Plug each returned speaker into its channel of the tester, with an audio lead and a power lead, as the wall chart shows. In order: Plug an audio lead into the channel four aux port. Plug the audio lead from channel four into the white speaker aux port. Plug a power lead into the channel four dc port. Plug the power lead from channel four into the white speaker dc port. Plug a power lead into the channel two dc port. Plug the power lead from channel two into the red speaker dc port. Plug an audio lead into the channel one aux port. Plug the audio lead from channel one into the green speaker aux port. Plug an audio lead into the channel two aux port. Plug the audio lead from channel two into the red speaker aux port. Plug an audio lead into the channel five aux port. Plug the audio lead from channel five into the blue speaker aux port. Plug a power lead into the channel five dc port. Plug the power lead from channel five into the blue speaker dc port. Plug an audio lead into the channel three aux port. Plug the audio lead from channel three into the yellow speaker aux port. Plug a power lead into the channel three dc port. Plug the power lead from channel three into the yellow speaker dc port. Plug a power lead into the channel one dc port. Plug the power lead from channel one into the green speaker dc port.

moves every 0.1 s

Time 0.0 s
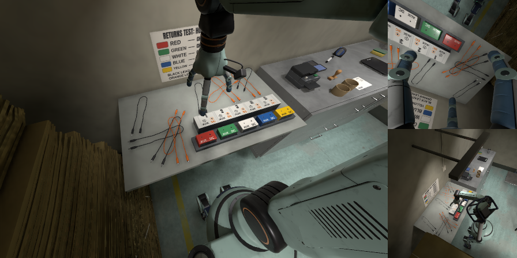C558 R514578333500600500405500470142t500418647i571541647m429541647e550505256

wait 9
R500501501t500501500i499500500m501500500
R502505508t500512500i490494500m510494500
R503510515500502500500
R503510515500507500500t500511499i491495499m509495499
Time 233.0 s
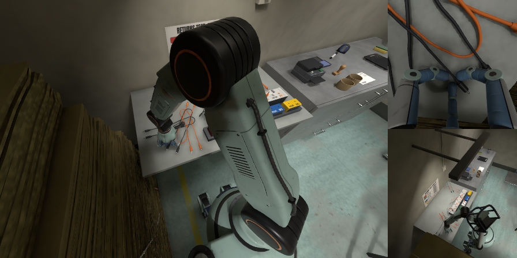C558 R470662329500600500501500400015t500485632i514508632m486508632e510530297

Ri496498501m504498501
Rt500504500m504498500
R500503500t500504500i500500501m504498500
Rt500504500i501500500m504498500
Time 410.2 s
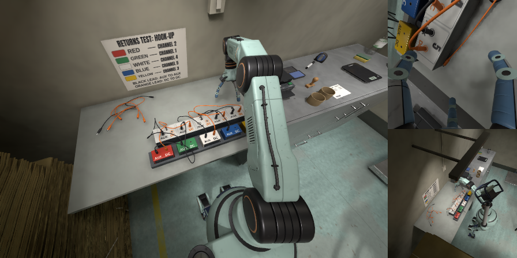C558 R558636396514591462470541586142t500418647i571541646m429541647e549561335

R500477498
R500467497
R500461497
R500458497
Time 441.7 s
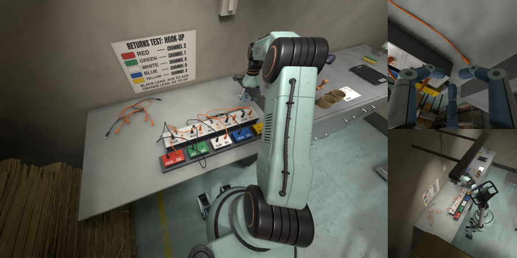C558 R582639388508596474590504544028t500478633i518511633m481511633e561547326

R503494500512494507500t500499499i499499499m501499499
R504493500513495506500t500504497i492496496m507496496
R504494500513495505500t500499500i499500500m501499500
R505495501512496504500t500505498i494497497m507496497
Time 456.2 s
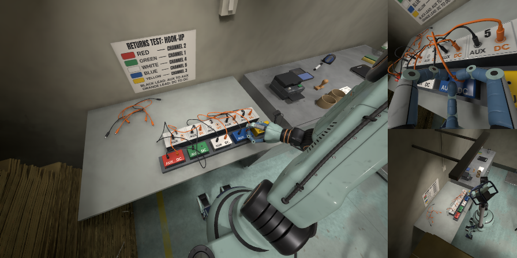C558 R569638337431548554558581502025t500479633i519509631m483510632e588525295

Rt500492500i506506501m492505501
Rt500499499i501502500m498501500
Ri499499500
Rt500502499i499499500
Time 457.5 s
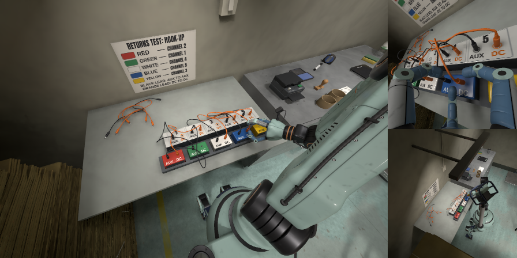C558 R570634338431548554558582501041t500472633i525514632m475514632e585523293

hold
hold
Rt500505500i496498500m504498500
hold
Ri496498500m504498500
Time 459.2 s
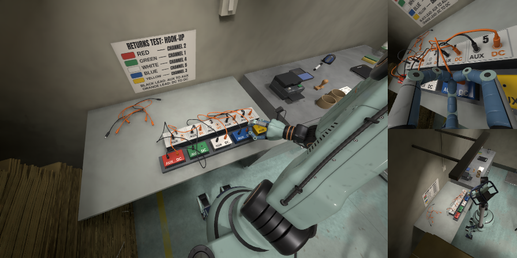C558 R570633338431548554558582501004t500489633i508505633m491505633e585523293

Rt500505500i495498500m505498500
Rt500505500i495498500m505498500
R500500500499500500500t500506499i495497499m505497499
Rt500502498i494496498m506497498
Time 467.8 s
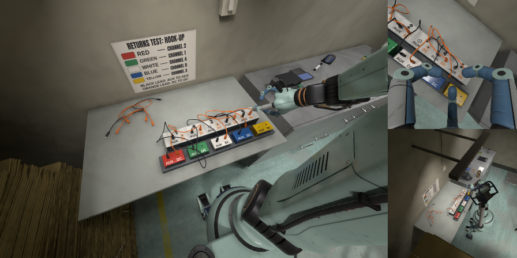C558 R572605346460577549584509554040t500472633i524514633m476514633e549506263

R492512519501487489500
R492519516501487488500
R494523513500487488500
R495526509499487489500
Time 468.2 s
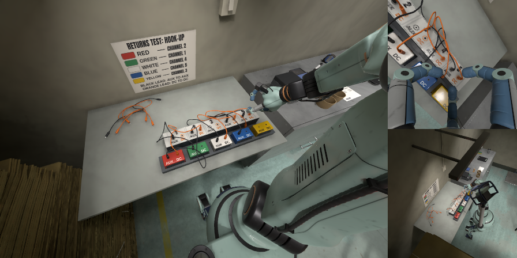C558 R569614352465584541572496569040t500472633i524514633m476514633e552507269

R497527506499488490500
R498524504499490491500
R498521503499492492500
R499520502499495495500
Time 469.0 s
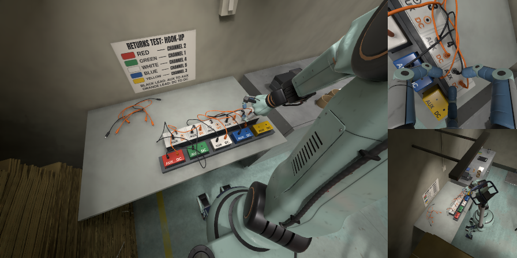C558 R568628354471589534560489579040t500472633i524514633m476514633e556511280

hold
R498505501t500505500i496497500m504497500
R496510503
R495513504i496497500m504497500
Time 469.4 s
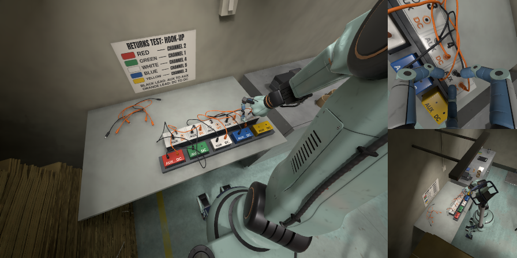C558 R567631355471589535560489579032t500476633i521512633m479512633e557511282

R495515504t500503500i496498500m504498500
R495515504t500503500
R495514505t500503500m503499500
R495513504t500501499i496498498m504498498
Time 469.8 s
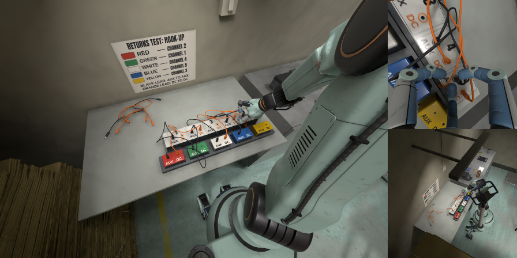C558 R565637356471589534560489579026t500479633i518511633m482511633e558513287

R496512504t500506496i489493493m511494493
R497509503t500502499i496497498m504498498
R498507503t500500501i503502502m497501502
Rm494503504
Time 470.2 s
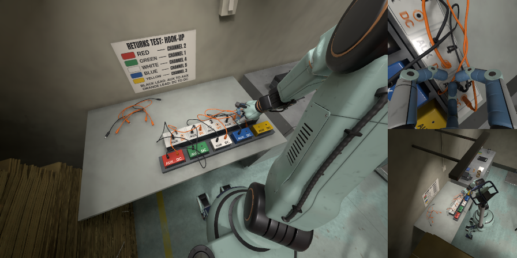C558 R564641358471589534560489579018t500481632i514508631m486508631e559515291

Ri507504504m495503503
Ri505503503m496502502
hold
hold
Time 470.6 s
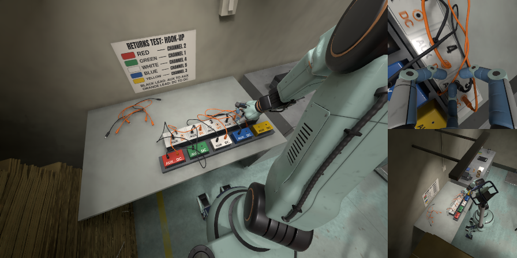C558 R564641358471589535560489579026t500480632i520511634m483510633e559515291

Rm498501501
Ri499500500
R500500499499500498500
R501499498497501495500i499500499m499500501
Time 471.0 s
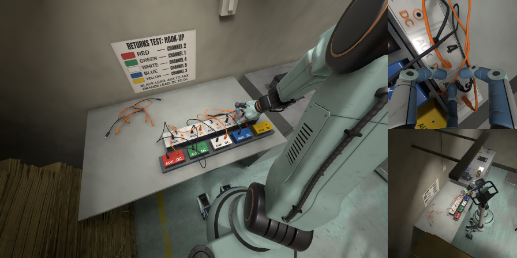C558 R564641358473590534560489579026t500480632i519511634m482511633e559515291

R503498498495502493500i499499499
R505497498493503492500i498499499
R506499500492503491500m500499500
R505502503492503490500m501499499
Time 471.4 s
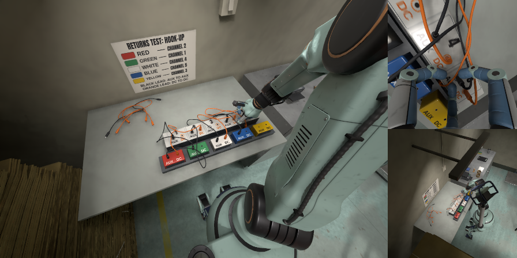C558 R566641357485596525561489578026t500480632i519510633m481510634e556514290

R503504504494503491500i498500499
R501506503496502494500i498500499
R500506501
R500506500m501500500
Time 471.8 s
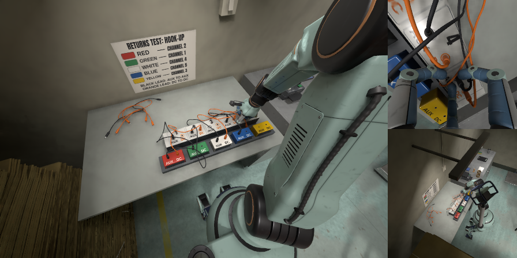C558 R567643358493598520562489577024t500480632i517510632m482510633e555516292

R500504500
R500502500
R500501500
hold
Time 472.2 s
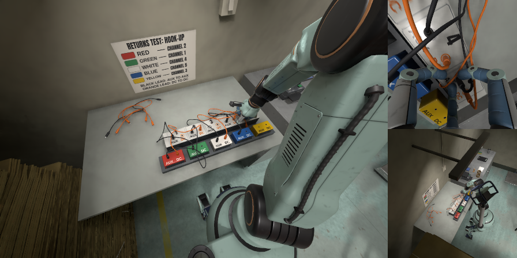C558 R567644358493598520562489577024t500480632i517510632m483510633e555516293

hold
hold
R500501500497501499500
R500501501493501498500i500501501
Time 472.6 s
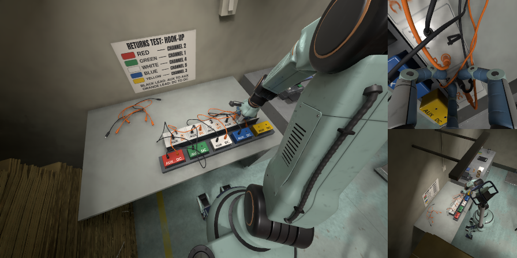C558 R567644358494598517563491577023t500480632i517510632m483510633e555516293

R500502501491502497500
R500503501492502497500
R500503501494502497500
R501502500495501498500
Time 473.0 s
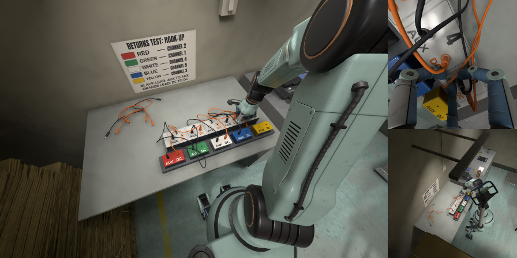C558 R567644358498600508564496576023t500480632i517510632m483510633e554518297

R501502500
hold
hold
hold
Rt500505500i496498500m504497500
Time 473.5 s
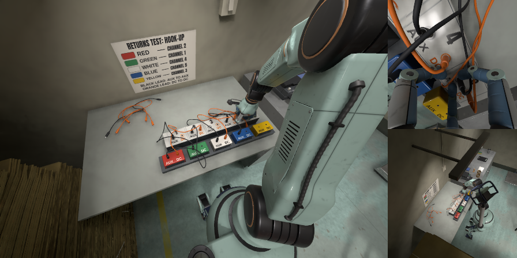C558 R567645358498600505564497576023t500480632i517510632m483510633e554519298

Ri496497500
Rm504497500
Rt500504500i496498500m505498500
Rt500504500i496498500m505498500
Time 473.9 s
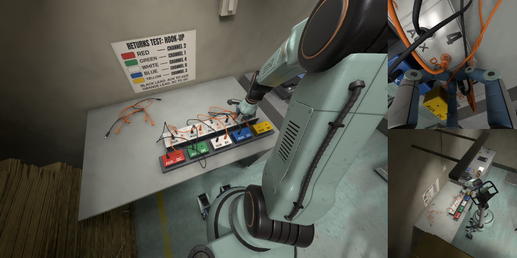C558 R567645358498600505564497576012t500486632i513507632m488507633e554519298

Rt500504500i496498500m505498500
Rt500504500i496498500m505497499
Rt500504500i496498500m505497499
Rt500505500i495498500m505497499
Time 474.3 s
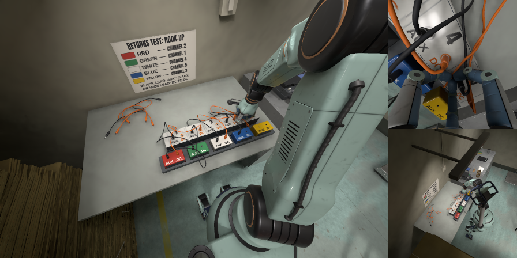C558 R567645358498600505564497576005t500490633i510505633m492505634e554519298

Rt500506499m505497499
Rt500502499i498500499m502499499
Rt500509493i488494490m512493490
Rt500516487i479488481m521487480
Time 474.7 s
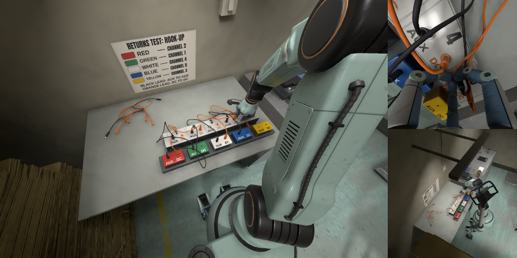C558 R567645358498600505564497576003t500491634i510505634m493505634e554519298

Rt500521482i474485473m526484471
hold
Ri475487475m525486473
Rm524486474
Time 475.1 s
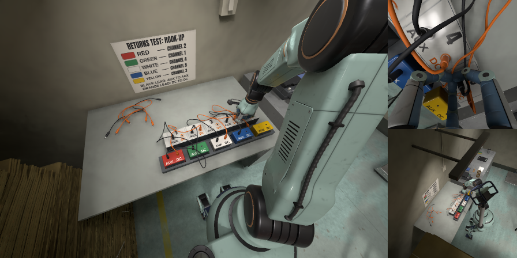C558 R567645358498600505564497576000t500494633i508503632m494504633e554519298

hold
hold
hold
hold
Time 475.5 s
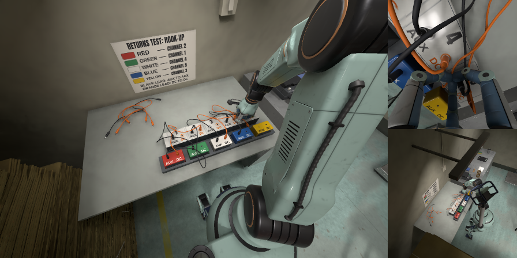C558 R567645358498600505564497576000t500494633i508503632m494504633e554519298

hold
hold
hold
hold
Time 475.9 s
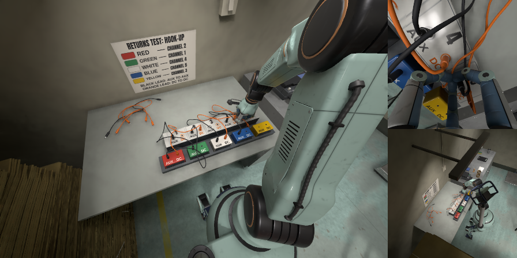C558 R567645358498600505564497576000t500494633i508503632m495504633e554519298

hold
hold
hold
hold
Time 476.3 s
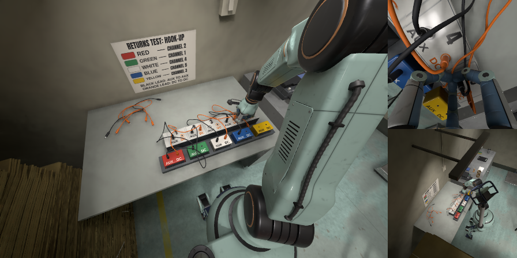C558 R567645358498600505564497576000t500494633i508503632m495504633e554519298

hold
hold
hold
hold
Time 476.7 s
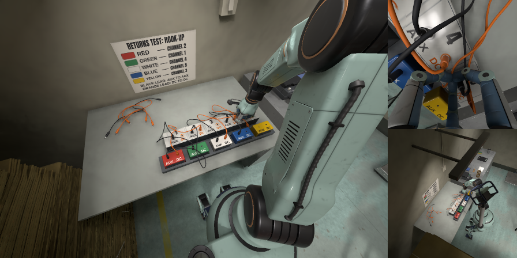C558 R567645358498600505564497576000t500494633i508503632m495504633e554519298

hold
hold
R500497500
R500493500
R500490500
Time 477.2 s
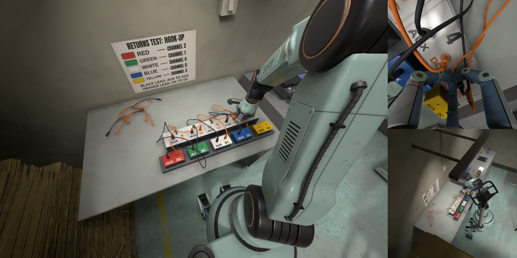C558 R567643357498600505564497576000t500494633i508503632m495504633e554518297

R500488500
R500485500
R500483500
R500480500
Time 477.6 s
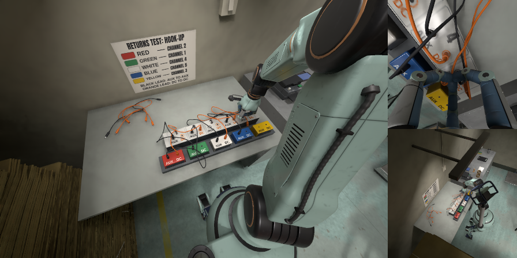C558 R567637358498600505565497576000t500494633i508503632m495504633e554516293

R500478500
R500477500
R501476500
R501478500
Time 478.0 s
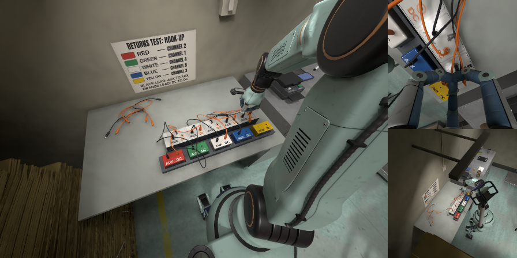C558 R567628357498600505564497576000t500494633i508503632m495504633e553513287

R500480500
R500482501
R500485501
R500491500
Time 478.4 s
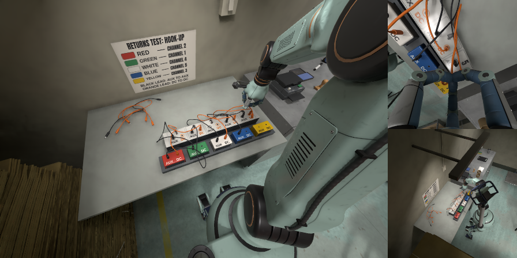C558 R567620358498600505564497576000t500494633i508503632m495504633e552511283

hold
hold
hold
hold
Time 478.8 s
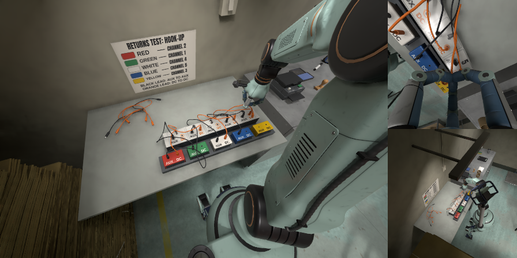C558 R567619357498600505564497576000t500494633i508503632m495504633e552511282

hold
hold
R501494503500499500500
R502488507500497500500
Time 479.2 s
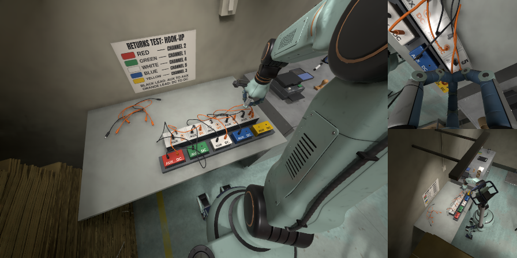C558 R568618358498600505564497577000t500494633i508503632m495504633e552511282

R502484510499495500500
R502484514499495500500
R503486521499494500500
R503489527500493499500
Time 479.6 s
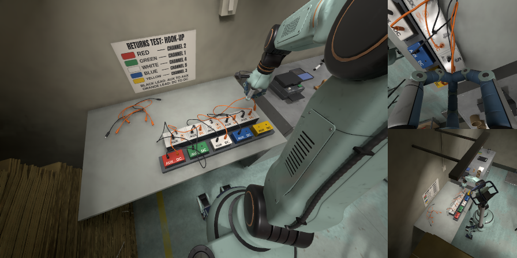C558 R569611364498600504558498582000t500494633i507503632m495504633e553512286

R503492534500492499500
R502496538500491499500
R502500540499491500500
R502503540500491500500
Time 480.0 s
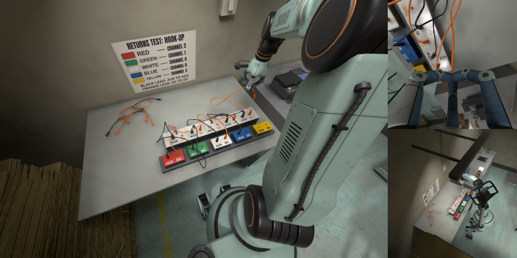C558 R570608378499600503548498587000t500494633i507503632m495504633e555519298

R502508540500490499500
R501512539500490499500
R500517538500491500500
R500521536500491500500
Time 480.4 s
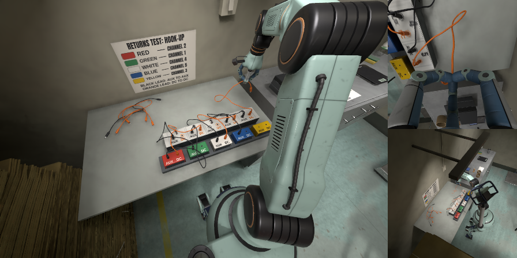C558 R571613397499600501534499594000t500494633i507503632m495504633e557531313

R500524533500490499500
R499528529500490499500
R497532524500491499500
R495536520500491500500
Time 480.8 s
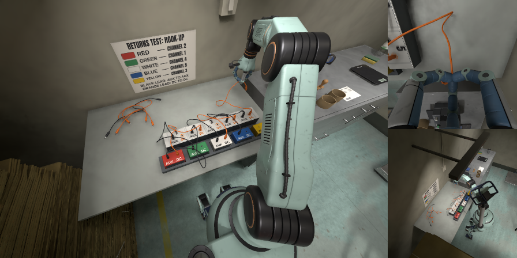C558 R570625409500600500520500598000t500494633i507504632m495504633e558545326

R492537516501491500500
R489537512501492499500
R485536507
R481535502
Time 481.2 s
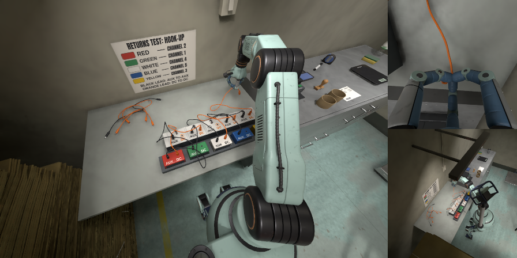C558 R566641415500600500509500600000t500494633i507504632m495504633e556556332

R480530497
R479526493
R479521493
R481518493
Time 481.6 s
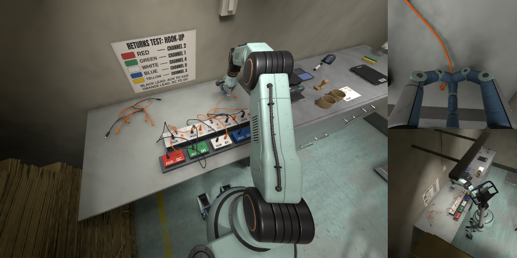C558 R557653413500600500510500600000t500494633i507504632m495504633e552557333

R484515494
R486512495
R488510496
R491508497
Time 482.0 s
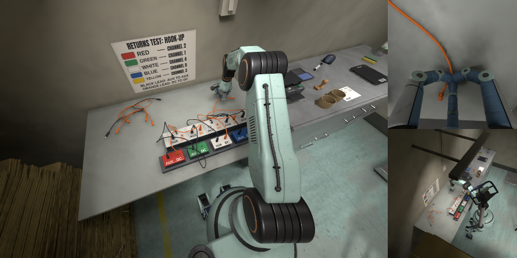C558 R550659411501600500510500600000t500494633i507504632m495504633e549558333

R496504498500500501500
R499501499
hold
hold
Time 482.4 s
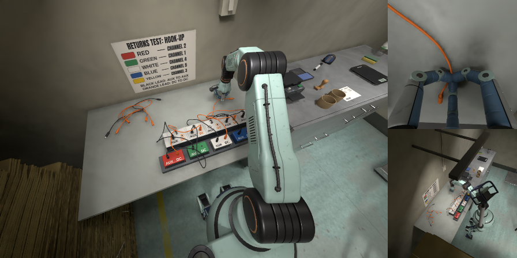C558 R549660410500600500510500600000t500494633i507504632m495504633e549558333

hold
Rt500510489i484491484m515490483
Rt500492498i502502495m497501495
Rt500481501i515509500m483509500
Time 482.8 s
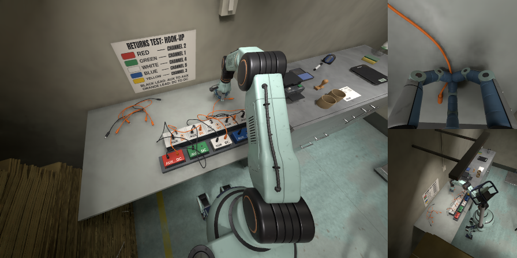C558 R549660410500600500510500600000t500491632i508503631m494504632e549558333

Rt500479502i518512501m480511501
Rt500483502
Rt500494500i508505501m492504501
Ri502501500
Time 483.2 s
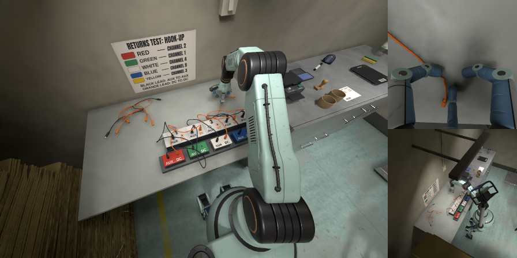C558 R549660410500600500510500600041t500471634i524514632m476514633e549558333

Rt500501499
hold
hold
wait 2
R500497500
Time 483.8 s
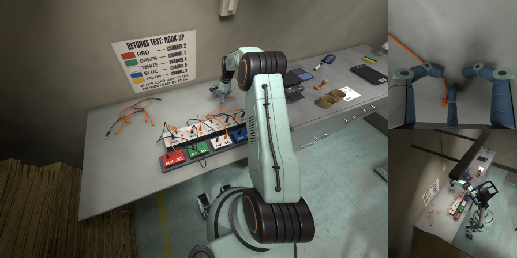C558 R549660410500600500510500600041t500472633i525514632m475514633e549558333

R500494500
R500491500
R500489500
R500487500
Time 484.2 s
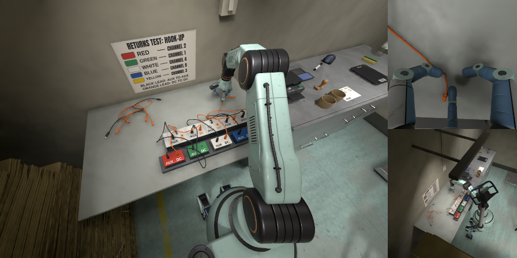C558 R549655410500600500510500600041t500472633i525514632m475514633e549556332

R500484500
R500482500
R500480500
R500481500
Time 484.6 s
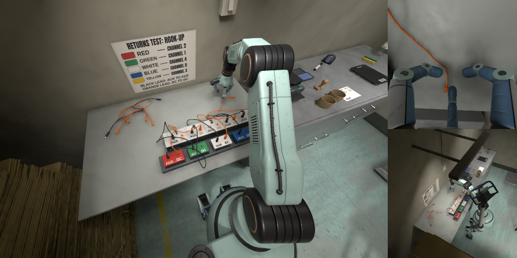C558 R549647410500600501510500600041t500472633i525514632m475514633e549552331

R500482501
R500485500
R500487500
R500492500
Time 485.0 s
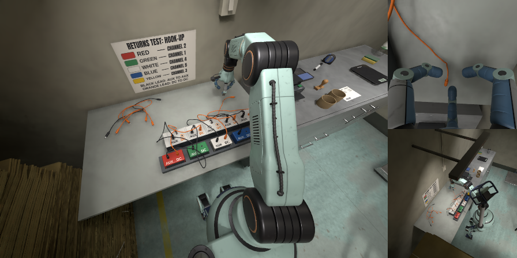C558 R549641410500600500510500600041t500472633i525514632m475514633e549550329

hold
hold
hold
R508500502500499500500t500505500i496498500m504497500
R516500504500498500500
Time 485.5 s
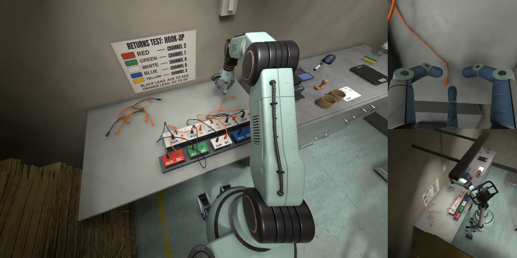C558 R550641411500600500509500600041t500472633i525514632m475514633e549550329

R517500505500494500500t500505500i496498500m504498500
R514500504500490500500t500503500i496498500m505498500
R513500503500487499500t500502500i496498500m504498500
R515501504500485499500t500503500
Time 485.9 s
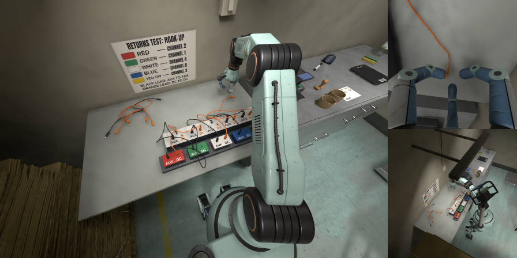C558 R557641412500600500496500600028t500478633i519511632m481511633e552552330

R515501505500484500500t500501499i497498499m504498498
R515501504500485500500t500508495i489493493m511493492
R514502503500488500500t500502499i497498498m504498498
R513504503500491500500t500506497i492495495m508495495
